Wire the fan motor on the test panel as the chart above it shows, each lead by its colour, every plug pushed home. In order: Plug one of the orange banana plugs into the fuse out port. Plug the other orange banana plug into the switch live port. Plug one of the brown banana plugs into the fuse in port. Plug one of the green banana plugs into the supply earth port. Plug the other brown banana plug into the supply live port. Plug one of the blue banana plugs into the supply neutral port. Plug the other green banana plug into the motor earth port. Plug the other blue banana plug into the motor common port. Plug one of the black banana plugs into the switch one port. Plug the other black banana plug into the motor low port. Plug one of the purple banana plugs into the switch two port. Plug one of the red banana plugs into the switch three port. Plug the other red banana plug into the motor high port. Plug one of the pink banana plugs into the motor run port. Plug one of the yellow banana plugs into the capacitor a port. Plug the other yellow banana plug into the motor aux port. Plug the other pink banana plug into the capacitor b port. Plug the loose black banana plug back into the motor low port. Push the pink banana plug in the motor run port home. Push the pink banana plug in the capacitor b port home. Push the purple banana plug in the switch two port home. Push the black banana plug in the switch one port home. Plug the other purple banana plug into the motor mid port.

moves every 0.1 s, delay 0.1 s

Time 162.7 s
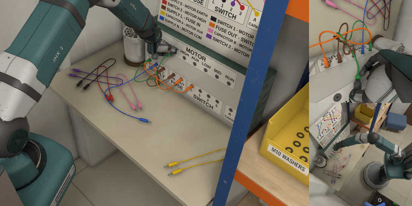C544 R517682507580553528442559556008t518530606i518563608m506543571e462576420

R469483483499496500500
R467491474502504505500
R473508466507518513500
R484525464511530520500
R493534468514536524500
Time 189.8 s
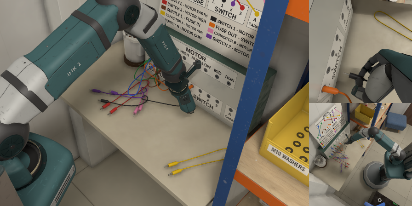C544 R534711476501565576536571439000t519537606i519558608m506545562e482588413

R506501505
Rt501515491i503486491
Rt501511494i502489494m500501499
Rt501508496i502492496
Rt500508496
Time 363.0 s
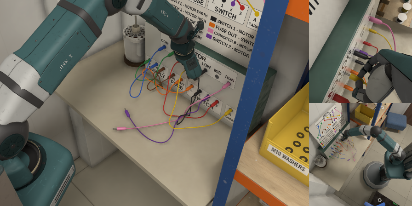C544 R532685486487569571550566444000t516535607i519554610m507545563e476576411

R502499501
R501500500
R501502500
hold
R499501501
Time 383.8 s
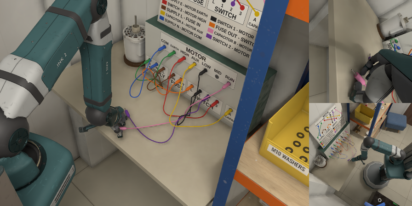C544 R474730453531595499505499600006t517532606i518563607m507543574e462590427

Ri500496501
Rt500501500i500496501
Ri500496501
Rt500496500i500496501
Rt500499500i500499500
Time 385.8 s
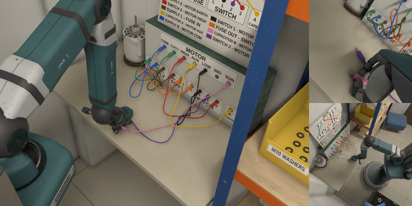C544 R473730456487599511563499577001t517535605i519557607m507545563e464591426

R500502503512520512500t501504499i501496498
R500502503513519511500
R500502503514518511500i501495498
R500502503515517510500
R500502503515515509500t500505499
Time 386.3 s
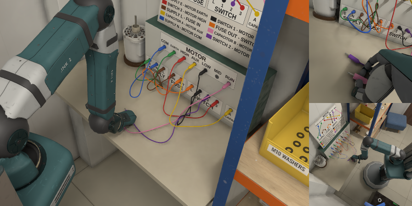C544 R472730458476589539586500552001t518535605i519556607m507545563e466597428

R500502502513511506500
R500502501507506503500
hold
hold
R500500500500500500500
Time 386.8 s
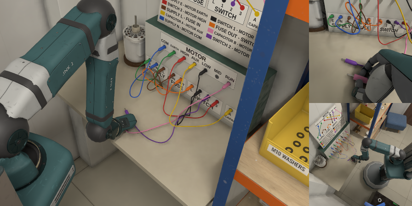C544 R472730459475582552590501543001t517535606i519557607m507545563e466601429

hold
hold
hold
R500500500
hold
hold
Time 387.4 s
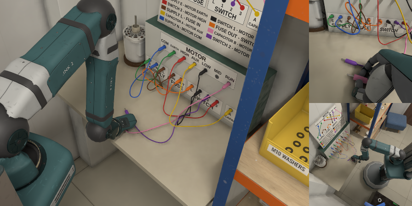C544 R472730459475582551590501543001t517535606i519557607m507545563e466601428

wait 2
Rt501503499i501497499
Rt500501500i500499500
Rt500498500i500502500
Rt500496500i499504499
Rt500495501i500504499
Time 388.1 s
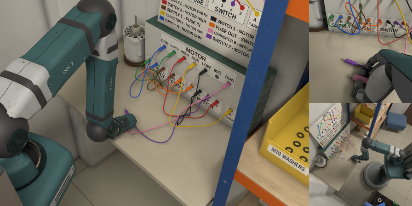C544 R472730459475582551590501543005t517532606i518560607m507545563e466601428

hold
Rt500498500i500501500
Rt500498499
R501500498t499499499
R502499495500501500500
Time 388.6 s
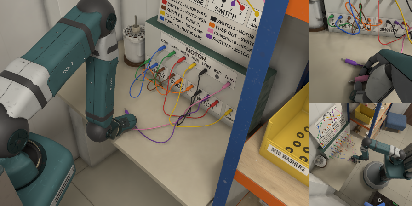C544 R472730459475582551590501543009t517529606i518562607m507545563e466601428

R503498494t500501500i500501500m500500501
R502499496m500499503
R501501499
R500503500501500500500
R500503500
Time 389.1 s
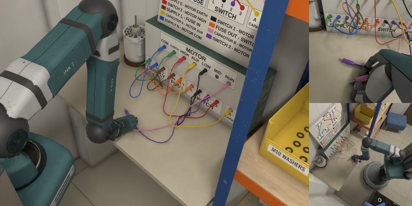C544 R473730458476582552591500542008t517530606i518563607m507544566e467601428

R500502499500500500500
Rt500500501
R500502500i499500501
Rt499501501
Ri499501501m500500503
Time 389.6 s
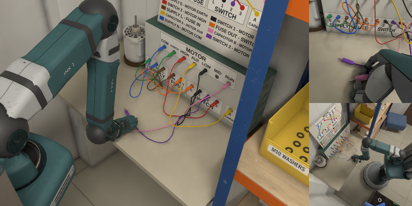C544 R473730457476582552591500542008t518530606i518563607m507544566e467602428

Rt500505500m499500509
Ri500501500
hold
Rt500500499i500497499m500501503
Rt500503497i501493497m500501499
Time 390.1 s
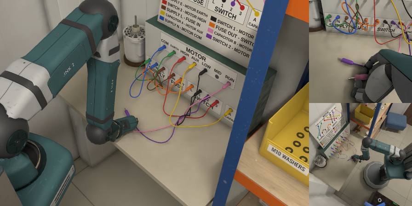C544 R473730457476582552591500541004t518534606i518564608m506543572e468602428

Rt501507496i502490496m500500497
R498500501t501508496m500500497
R499495500t501507497i501493497m500500497
R500491500t501507497i501494498m500500497
R500489500t500505498i500495499m500500497
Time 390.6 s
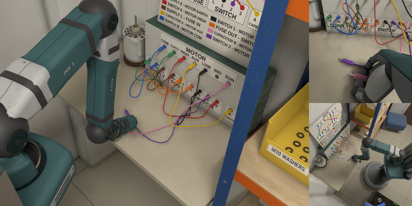C544 R473728457476582552591500542000t518537605i519559606m506543567e467600428

R499488500t500502500i500498500m500500497
R499488500t500501500m500500497
R500491500
Rt500503499i501496499m500501498
hold
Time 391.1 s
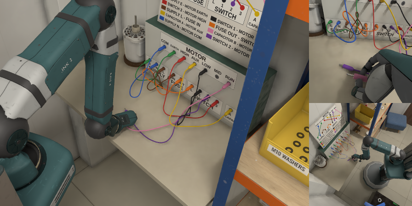C544 R473723457476582552591500542001t518536606i518559607m506544564e467595427

hold
R500500499
R504497494500502500500t500507497i500494498
R509493487500504500500t501509496i501493497
R515488477500506500500i501493496
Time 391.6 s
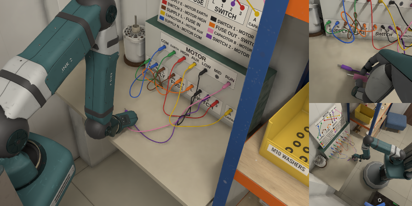C544 R475722455477582553592500539000t518536606i518558608m506544563e468594425

R520485470500509500500
R524483465501511500500
R527483464500513501500t501510495i502491495
R531484465500515502500t501512493i502489494
R535486467500516504500t501513492i502488493
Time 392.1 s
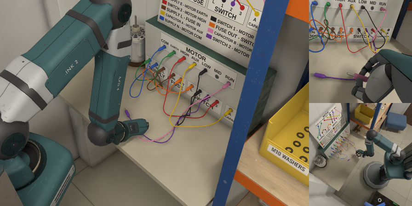C544 R488714438487581557598502520000t518537606i518558607m506544563e479586414

R538490470501518506500t502515491i503486492
R541492472501519507500t502516491i503484491
R543493474502519508500t502517490i503484490
R544494475502519508500
R545494476502519508500
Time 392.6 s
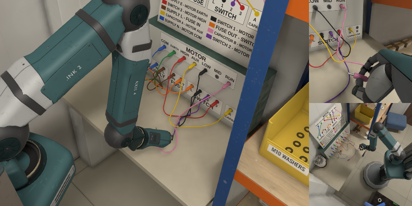C544 R511709424497578562597516484000t518538605i520558607m506544563e488578399

R546494477503519509500
R547494482504520511500
R548495488505521513500
R549496497505522516500
R550497504506523518500
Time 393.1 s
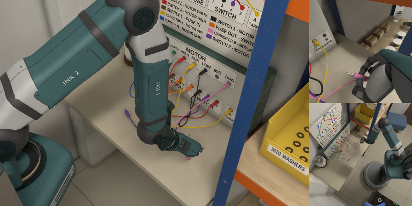C544 R535706421503573568578541453000t518538605i520558607m506544563e491573388

R549497509505523517500
R548498512505521517500
R545501518503518515500
R541505524502515512500
R535509530502510509500
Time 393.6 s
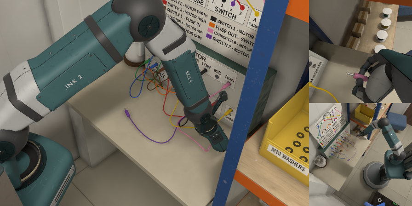C544 R557707430508570571548560436000t518538605i520558607m506544563e495579389

R530510532501506506500
R524509530500502503500
R518508526500499501500
R511506519
R507504513500499500500
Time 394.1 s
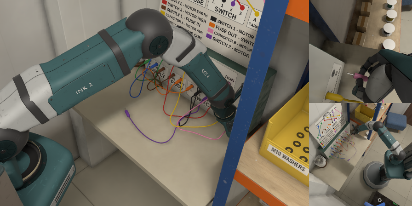C544 R568711445506570571541563434000t518538605i520558607m506544563e498592395

R504502506t503515492i501485491
Rt503511495i501489494m500501499
R500500500t503507497i500492496
Rt502507497
hold
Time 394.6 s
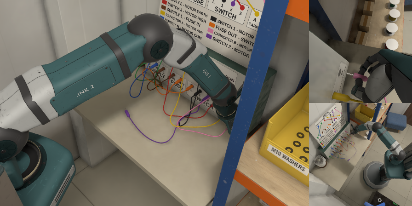C544 R569712446505570571541563434000t520537606i519558607m506545562e498594396

Ri500493496
hold
hold
hold
hold
R494500494t500506497i501494497
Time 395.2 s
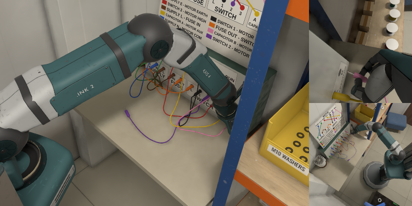C544 R569712446505570571541563434000t520537606i518558607m506545562e498594396

R487500487500500499500t500505498i501495498
R480501481500497496500t500504498i501496498
R477505477500492493500m500500501
R478510478498484487500t500505497
R481513480496478482500i501495497
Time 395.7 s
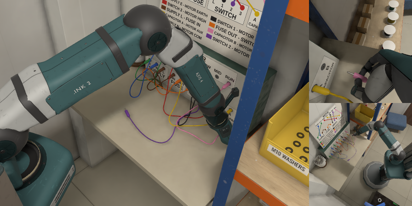C544 R560714436505570571555557440000t520536606i519558608m506545563e497587393

R482515482494475478500
R482514483493476477500t500506497i501494497
R482514483492477476500
R483515483490478476500
R485518485490481477500i501495498
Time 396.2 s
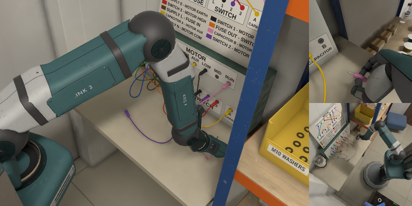C544 R551722427506578563592520467000t520537606i519558607m506545563e500592391

R487520488491485481500
R492519493494491488500
R497516498498497495500
R500509500503501498500t498504498
R500504500506504499500t498502499i500497499
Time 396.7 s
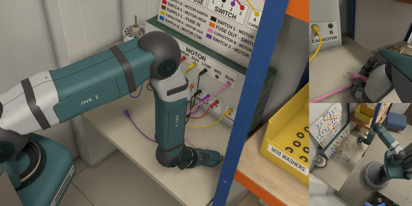C544 R547729423514580559598499479000t519537606i519558608m506545563e503602391

R500502500508505499500m500499501
R500502500509505498500m500499502
R500502501508505498500t499503499i501496498m500499501
R500502501507504499500t499504499
Rt500505498i501495497m500501499
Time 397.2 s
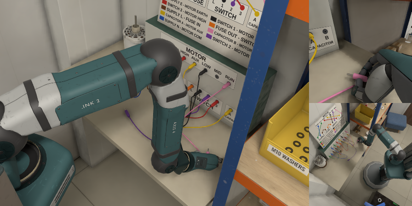C544 R547729423521571567596500471000t519536605i519558608m506544564e504606391

hold
hold
hold
hold
hold
hold
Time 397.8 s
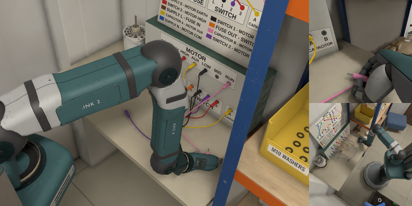C544 R548729423521571567596500471000t519537605i519558607m506545563e504607392

hold
hold
hold
R500500500500500500500
hold
hold
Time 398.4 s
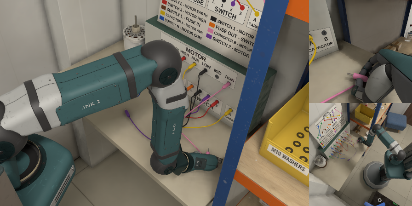C544 R547729423521571567596499471000t519537605i519558607m506545563e504607392

hold
R500500500
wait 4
Rt499503499i500497499m500499501
Rt499498501i500501500m500498506
Rt499494501i499504500m500500507
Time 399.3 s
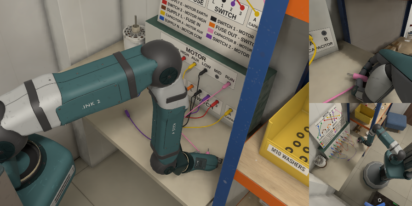C544 R547729423521571567596500471000t518536606i518559608m506544565e504606391

Rt499493502i499505500m500500505
Rt499493502m500500503
Rt499495501m500500504
R499501497500501500500m500500505
R498501494501501500500t499497501m500500505
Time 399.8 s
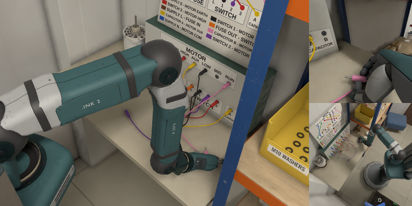C544 R547729422521571567596500470009t518530606i518564608m506544573e504606391

R499501495501501500500i500499500m500500505
Rm500500504
R500503500t498499500
R500505500500500500500m500501502
hold
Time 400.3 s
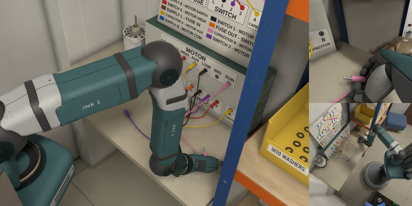C544 R547729421522570568595500470009t519529606i518564608m506543576e504607391

hold
Rt496500501m500501501
Rt498504500i501495500m500501500
Rm500501499
Ri500495500
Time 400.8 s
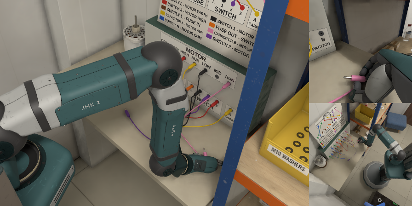C544 R547729421522570568595500470007t519530606i518559608m506544575e504607391

Rt498499500i500495500m500500499
Rt498499500i500495500
Rt498500500i500499500
Rt499505499i501497498m500500499
Rt499509497i502494496m500500497
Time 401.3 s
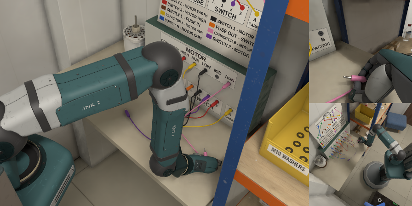C544 R547730421522570568595500470005t520530606i519556608m506544574e504607391

R499502501t499511496i502491495
R500498501t498511496i501491495m500500497
R500494500t499510496i501492496m500500497
R500490500i501492496m500500497
R500488500t500504498i501496499m500500497
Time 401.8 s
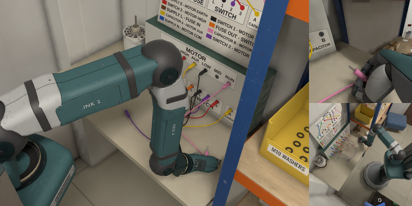C544 R547727421522570568595500470000t519539604i520550605m506544568e504605390

R500488501t500503499i500497500m500500497
R500489501t499504499m500500497
R499493500t500503499m500500497
R500497500t500504499i500497499m500501498
Rm500501498
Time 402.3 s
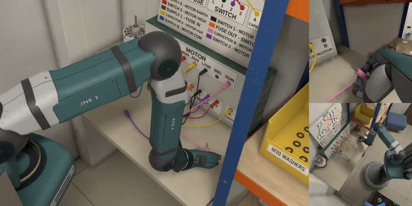C544 R547723421522570568595500470000t518538605i520549606m506544563e503600390

hold
hold
R498500500
R491499499498499501500
R482499498496497501500t500503499m500500501
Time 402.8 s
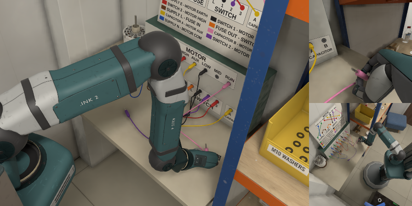C544 R545723421520572567596500471000t518539605i520549607m506545562e503600390

R471498497494495501500i500498499
R463497496493493502500m500499502
R459497498493492502500
R458498501493491502500i501497499
R459499509495490502500i501496498
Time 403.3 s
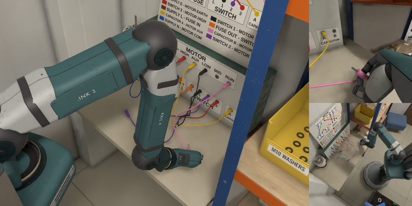C544 R527722419511579560598500482000t518539606i519550607m506544564e500595394

R460499516497490501500t501504498m500501500
R462500522499489501500m500501499
R464500525499489500500t500503499i500497499
R466500527500489500500i500498499m500500501
R468500529500489501500
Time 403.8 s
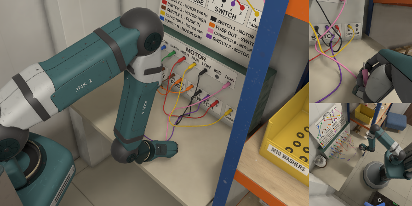C544 R506722430498581559600500503000t517539606i520549607m506545564e492595405

R472501534500489501500i501497498m500499502
R477502536501489500500t501504498i501496497m500500501
R486502525501493500500t501505498m500500499
Ri500497498
Rt501506497i500496497m500500498
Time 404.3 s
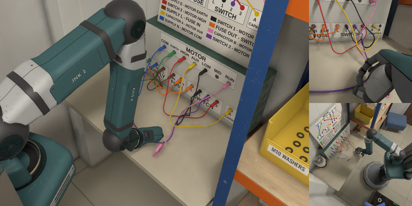C544 R498723441491581558599500515000t517539606i521549607m506545564e484595414

R500500500500500500500t501505498i500497498m500501498
R500499499t501502499i500500499
R503494495500501499500t500498500i499504500m500500501
R506488489501502498500t500491501i498512501m500499506
R509479480501503496500t500488501i498516501m500498510
